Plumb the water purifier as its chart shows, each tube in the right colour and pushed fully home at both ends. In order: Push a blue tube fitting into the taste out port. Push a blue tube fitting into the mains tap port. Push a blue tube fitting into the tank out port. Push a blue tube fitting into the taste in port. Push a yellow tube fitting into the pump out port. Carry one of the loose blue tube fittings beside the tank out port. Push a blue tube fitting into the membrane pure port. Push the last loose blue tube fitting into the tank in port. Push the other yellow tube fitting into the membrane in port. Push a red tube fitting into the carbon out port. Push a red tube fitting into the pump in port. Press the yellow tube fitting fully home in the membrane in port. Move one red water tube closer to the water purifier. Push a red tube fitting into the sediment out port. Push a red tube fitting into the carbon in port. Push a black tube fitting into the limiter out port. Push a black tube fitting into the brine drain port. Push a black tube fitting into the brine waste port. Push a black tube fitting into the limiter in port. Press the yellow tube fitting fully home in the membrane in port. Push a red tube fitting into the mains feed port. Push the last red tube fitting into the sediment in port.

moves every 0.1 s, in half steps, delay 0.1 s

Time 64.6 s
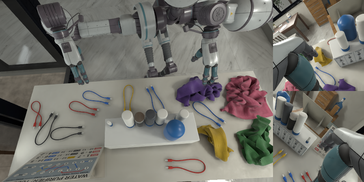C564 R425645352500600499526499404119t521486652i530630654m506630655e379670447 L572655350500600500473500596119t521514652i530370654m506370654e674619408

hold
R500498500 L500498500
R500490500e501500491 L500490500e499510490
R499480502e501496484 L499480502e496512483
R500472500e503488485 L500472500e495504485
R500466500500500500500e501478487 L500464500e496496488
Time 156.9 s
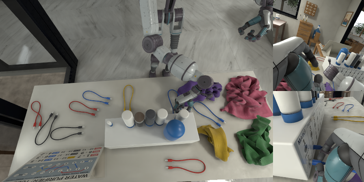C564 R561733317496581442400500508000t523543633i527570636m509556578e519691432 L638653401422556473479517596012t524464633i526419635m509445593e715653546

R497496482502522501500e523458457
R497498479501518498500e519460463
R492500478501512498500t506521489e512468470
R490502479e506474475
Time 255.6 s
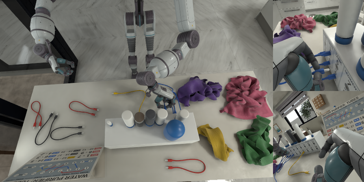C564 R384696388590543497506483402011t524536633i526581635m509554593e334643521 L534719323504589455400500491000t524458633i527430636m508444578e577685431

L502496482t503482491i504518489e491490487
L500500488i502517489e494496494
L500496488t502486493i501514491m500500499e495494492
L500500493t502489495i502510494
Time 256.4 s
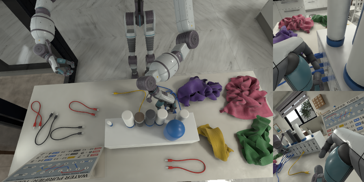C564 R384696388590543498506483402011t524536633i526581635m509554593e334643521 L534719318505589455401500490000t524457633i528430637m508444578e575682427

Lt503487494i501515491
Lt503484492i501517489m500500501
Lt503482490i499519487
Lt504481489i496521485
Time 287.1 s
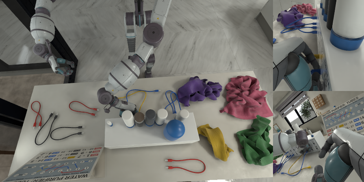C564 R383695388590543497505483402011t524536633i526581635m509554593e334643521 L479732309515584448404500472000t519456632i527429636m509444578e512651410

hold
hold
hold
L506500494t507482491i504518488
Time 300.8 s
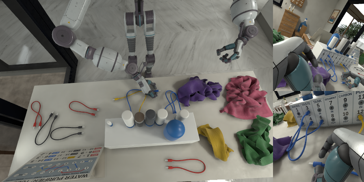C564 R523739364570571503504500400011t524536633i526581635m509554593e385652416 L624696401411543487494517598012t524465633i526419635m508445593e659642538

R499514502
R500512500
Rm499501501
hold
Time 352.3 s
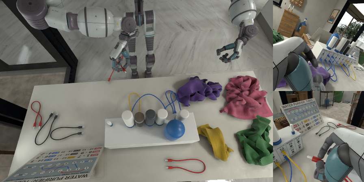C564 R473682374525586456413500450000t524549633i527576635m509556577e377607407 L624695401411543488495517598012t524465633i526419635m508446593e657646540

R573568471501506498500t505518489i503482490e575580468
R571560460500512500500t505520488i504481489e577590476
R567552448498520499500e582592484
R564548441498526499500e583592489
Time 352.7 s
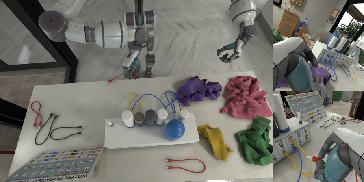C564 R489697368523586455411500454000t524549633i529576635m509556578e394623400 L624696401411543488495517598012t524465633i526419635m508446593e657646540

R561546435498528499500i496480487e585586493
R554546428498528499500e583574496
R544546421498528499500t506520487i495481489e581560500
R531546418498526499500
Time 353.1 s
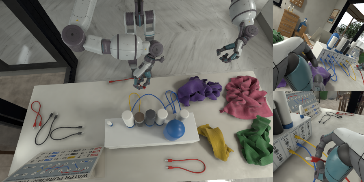C564 R501707354514586452404500473000t523549633i535575635m509556578e412641398 L624696401411544488495517598012t524465633i526419635m508446593e657646540

R515546417497522501500
R503550421497518501500
R497554431498514499500t507520487i503481489e539520502
R496556447498508499500e531518503
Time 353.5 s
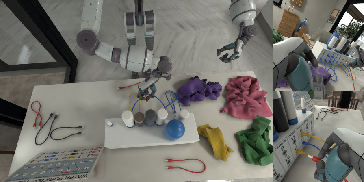C564 R505720335504586450400500491000t523549633i526576635m509556578e429650398 L624696401411544488495517598012t524465633i526419635m508446593e657646540

R496556466498504499500e523518505
R497550479e517518506
R498540484e513516506
R498528492498500499500e508512505
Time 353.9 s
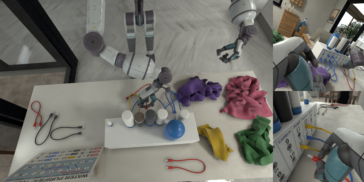C564 R505731328503586450400500494000t523549633i526576635m509556578e433654399 L624696401411543488495517598012t524465633i526419635m508446593e657646540

R499514497
Rt506517490i503484491
Rt506513492i502488493m500500499
Rt505510495i501491496
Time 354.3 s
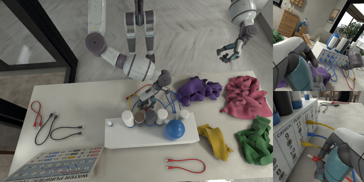C564 R505734327503586449400500494000t523549633i526576635m509556578e434655400 L624696401411543488495517598012t524465633i526419635m508446593e657646540

Rt504509495i501492496
hold
hold
hold
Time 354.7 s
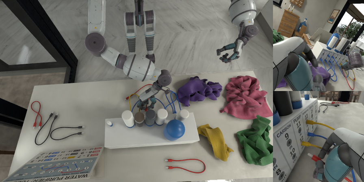C564 R505734327503586449400500494000t526549633i526577635m509556577e434655400 L624696401411543488495517598012t524465633i526419635m508446593e657647540

Rm500500501
hold
hold
hold
hold
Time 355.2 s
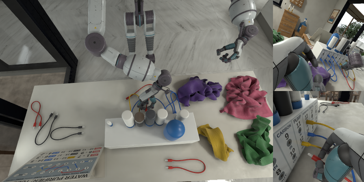C564 R505734327503586449400500494000t526549633i526577635m509556578e434655400 L624696401411543488495517598012t524465633i526419635m508446593e657647540

hold
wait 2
R500502496502494501500
R502502489503490502500t502508496i502491495
R503502488508486503500
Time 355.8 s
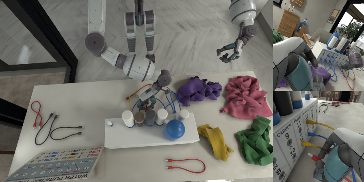C564 R505734327504586450400500491000t526549633i526577635m509556578e433654399 L624696401411543488495517598012t524465633i526419635m508446593e657647540

R503502488508484503500
R503504485508484503500
R504504483508484503500
R505502477506486502500
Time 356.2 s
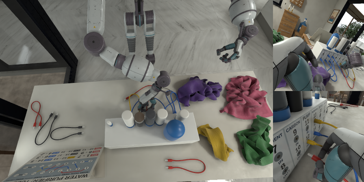C564 R506735324508589456402498480000t526549633i527577635m509556578e433652398 L624696401411543488495517598012t524465633i526419635m508446593e657647540

R503500473503492502500e505486492
R501500477502496501500e510488492
R502500482t501509495
R500496488507500500500
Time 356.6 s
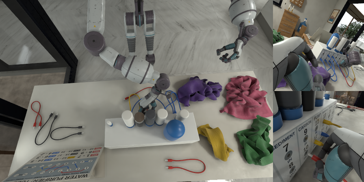C564 R506735319509591459403498475000t526549633i527577635m509556578e434650397 L624696401411543488495517598012t524465633i526419635m508446593e657647540

R500494493514500500500
R500490493520500499500t501508496
R502490494521500497500t502510495i502490495
R500494496516500498500
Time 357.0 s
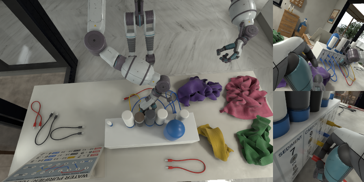C564 R506734318509595469403501475000t525549633i527577635m509556578e436648396 L624696401411543488495517598012t524465633i526419635m508446593e657647540

Rt502512494i502488494
Rt502514492i502486492
Rt503516491i503484491
R501500498497500501500t504519489i504481489
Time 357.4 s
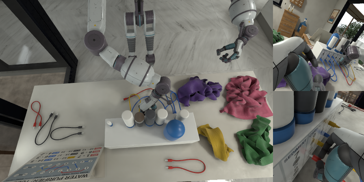C564 R506734318510596473403503475000t525549633i526577635m509556578e436648396 L624696401411543488495517598012t524465633i526419635m508446593e657647540

R500500496485500497500t504520488i504480488
R502500494474500493500e479504503
R503500492469502492500
R508496488469504492500e489524514
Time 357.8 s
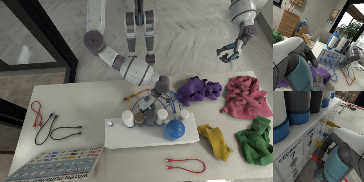C564 R505734317512592462403503476000t524550633i531578636m509556578e432650397 L624695401411543488495517598012t524465633i526419635m508446593e657647540

R509496482474510495500e504540519
R509496479481514497500t506518489i500478486e520542520
R508498477489518498500t506518489i499479488e534536517
R505498477496518500500e540522509
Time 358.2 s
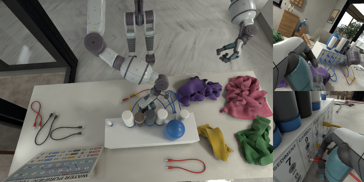C564 R506733315511585448402503483000t521551632i529578636m509556578e433656400 L624695402411543488495518598012t524465633i526419635m508446593e657647540

R499504480499514502500
R496502483499508502500
R494504484
hold
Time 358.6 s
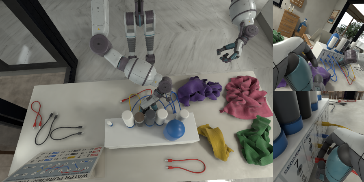C564 R507733313506584446400503493000t520550632i528578636m509556578e440659402 L624695402411543487495518598012t524465633i526419635m508446593e657647540

hold
R495502485
hold
hold
R496502483500508500500
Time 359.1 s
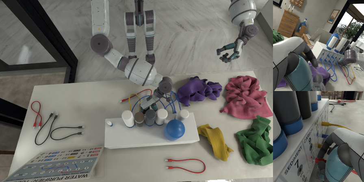C564 R507733313506584446400503493000t520550632i528577636m509556578e440659402 L624695402411543488495518598012t524465633i526419635m508446593e657647540

R496502483500516500500
R499504483500518500500
R499504483500518500500
R498504484
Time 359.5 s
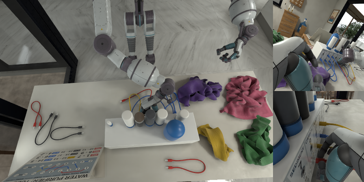C564 R507733312499584445400503506000t519550632i528577636m509556578e447660402 L624695402411543488495518598012t524465633i526419635m508446593e657646540

R497504486500504500500
hold
hold
R496500483500514500500
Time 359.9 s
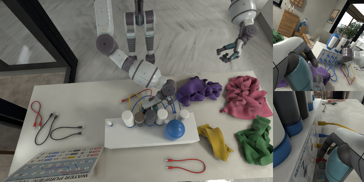C564 R507733312498584445400503507000t519550632i528577636m509556578e448660402 L624695402411543488495517598012t524465633i526419635m508446593e657647540

R497498482500526500500
R497500482500530500500
R498504484500526500500
R491504487
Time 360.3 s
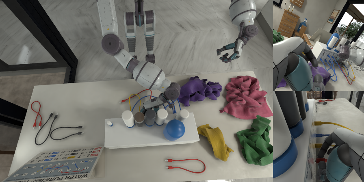C564 R507733311488584447403503526000t518550632i529577636m509556578e459660403 L624695402411543488495517598012t524465633i526419635m508446593e657647540

R489504488
R487502487500488500500
R486500489500474500500
R489500488500480500500
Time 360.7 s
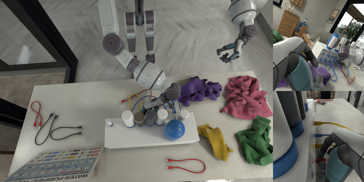C564 R507733311493584446402503518000t518550632i529577636m509556578e454661403 L624696402411543488495517598012t524465633i526419635m508446593e657647540

R494500487
R497500486500504500500
R494502487500510500500
hold
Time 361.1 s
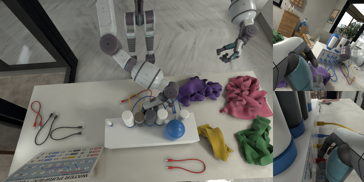C564 R507733310493584446402503518000t519550632i529577636m509556578e455661403 L624696402411543488495517598012t524465633i526419635m508446593e657647540

R493502493500504500500
hold
hold
hold
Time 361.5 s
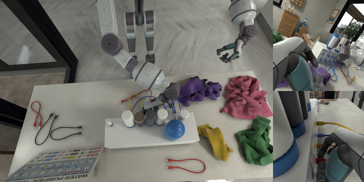C564 R507733310492584446402503519000t519550632i529577636m509556578e455661403 L624696402411543488495517598012t524465633i526419635m508446593e657647540

hold
R495502497t504510495i500489495
R498500499t500499500i500499500
R500500500500500500500i500501500
Rt500499500
R498502503497494501500t500499500i500502500
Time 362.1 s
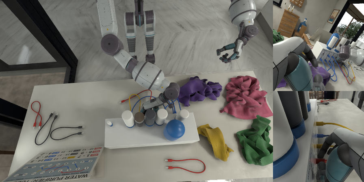C564 R507733310492584446402503519000t518548632i528577636m509556578e455661403 L624696401411543488495517598012t524465633i526419635m508446593e657647540

R496502507496490502500t500499500i500502500
R495504511493484503500t500495500i500505500
R494502513493482503500t500495500
R492504516493480503500i500502500
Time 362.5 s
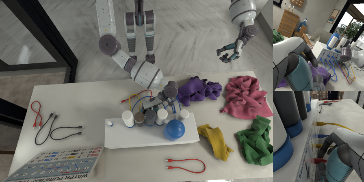C564 R507733312495582443401502512002t518546632i528580636m509556578e450662403 L624696401411543488495517598012t524465633i526419635m508446593e657647540

R493502515493480503500t503495501i499499500m500499506
R495502511494484501500t504495501i498497500m500499507e461518513
R497500508494488501500t504496501i498497500m500500507e470520514
R498500503497492501500t503498500m500500507e482512510
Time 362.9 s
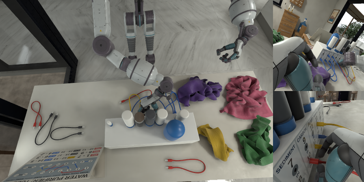C564 R506734315502579439400500497008t522539633i527580636m509555584e440666405 L624696401411543488495517598012t524465633i526419635m508446593e657647540

Rm500500507
Rm500499506
hold
hold
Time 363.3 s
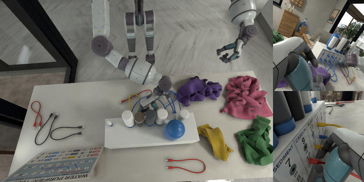C564 R506734315503579439400500495008t524538633i526579636m509555592e439666406 L624696401411543488495517598012t524465633i526419635m508446593e657647540

hold
hold
R498498499
hold
hold
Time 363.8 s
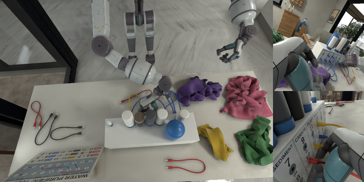C564 R506734315503579438400500495008t524538633i526579636m509554593e439666406 L624696401411543488495517598012t524465633i526419635m508446593e657647540

hold
R501502503500506500500
R501502503500510500500
R502504504500510500500
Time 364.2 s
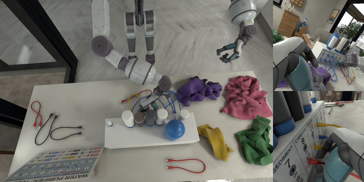C564 R505734315502579438400500497008t524538633i526579636m509554593e440666406 L624696401411543488495517598012t524465633i526419635m508446593e657647540

R502502501500510500500
hold
R500500500
R499500502500502500500
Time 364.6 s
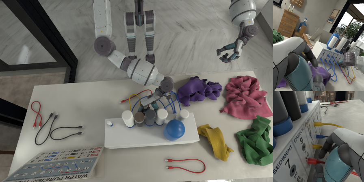C564 R505734315498579438400500503008t524538633i526579636m509554593e443667406 L624696401411543488495517598012t524465633i526419635m508446593e657647540

hold
hold
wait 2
R501502498
hold
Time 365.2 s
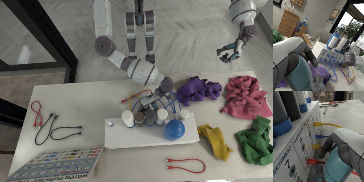C564 R505734316498579438400500504008t524538633i526579636m509554593e443667406 L624696401411543488495517598012t524465633i526419635m508446593e657647540

Rm499500501
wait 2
Rt500503500i500496500
Rt500504500i500495500m501500500
Rt500504500i500495500
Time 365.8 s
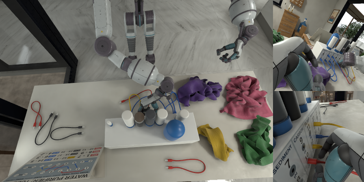C564 R505734316498579438400500504006t524539633i526577636m508554593e443667406 L624696401411543488495517598012t524465633i526419635m508446593e657647540

Rt500503500i501494500
Rt500502500i501495500
Rt500503500i501494500
Rt500503500i500495500
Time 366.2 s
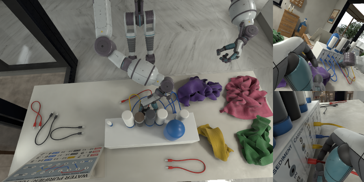C564 R505734316498579438400500504000t524543633i527571636m509554593e443667406 L624696401411543488495517598012t524465633i526419635m508446593e657647540

Rt501500500i500499499
Rt502509496i502491495m500500498
Rt503518491i504483490m500499496
Rt504523487i505478486
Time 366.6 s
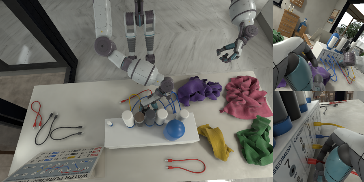C564 R505735316498579438400500504000t524544634i527568636m509554591e443667406 L624696401411543488495517598012t524465633i526419635m508446593e657647540

R500500500m500500496
Rt504522487i505479486m500500496
Rt503518490i504483489m500500496
Rt502515493i503486492m500500496
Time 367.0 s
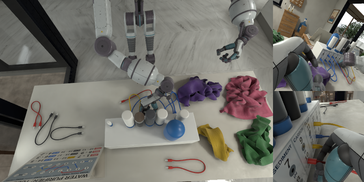C564 R505735316498579439400500504000t524544634i527568636m509554587e443667406 L624696401411543488495517598012t524465633i526419635m508446593e657647540

Rt502512494i502489494m500500496
Rm500500496
Rm500500496
hold
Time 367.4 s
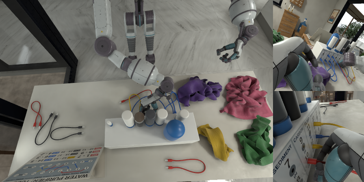C564 R505734316498579439400500504000t524544634i527568636m509554581e443667407 L624696401411543488495517598012t524465633i526419635m508446593e657647540

Rm500501498
hold
R501500498500504500500
R502500494500510500500
R501500491500516500500t502513493i503487493m500501499
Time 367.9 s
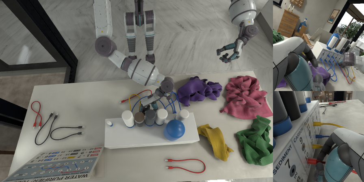C564 R505734315496579439400500507000t523544634i527568636m509555579e445667407 L624695402411543488495517598012t524465633i526419635m508446593e657647540

R500500488500518500500t503515492i503485491
R503500485500518500500t504517491i503484490
R504498483499518502500t504519490i501482489
R503498485499514502500t506520489i503480488
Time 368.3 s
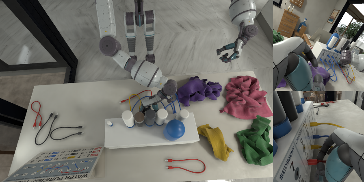C564 R505735315489579440402500518000t520546633i528567635m509556578e451667407 L624695402411543488495518598012t524465633i526419635m508446593e657647540

Rt507522488i504479487
hold
Ri504479487
hold
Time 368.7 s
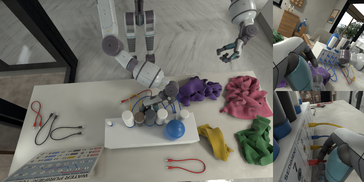C564 R505735314486578440403500522000t519547633i528567635m509556578e455667407 L624695402411543488495518598012t524465633i526419635m508446593e657646540

hold
R502500494t508520488 L482506491
R500502500500500500500t507513492i503487491m500499504e500512507 L460510484501498498500
R500502500t505499499i500501498m500498509 L439514477502494497500
